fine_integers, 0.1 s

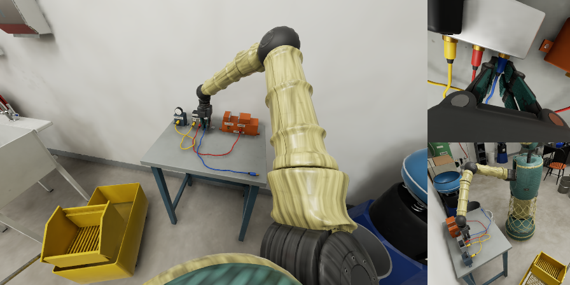R 817 -575 56, 1 -2 -100, -80 -61 0, 15. Base. Head -40 39. Camera 117 -57 627, 60 -50 -63, -64 -77 0
81743,-57510,5567,28035,-13899,329,1505,0,0,0,-6971,6811

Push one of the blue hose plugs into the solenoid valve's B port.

81671,-57254,5698,28101,-13790,314,2841,-13,0,8,-6968,6811
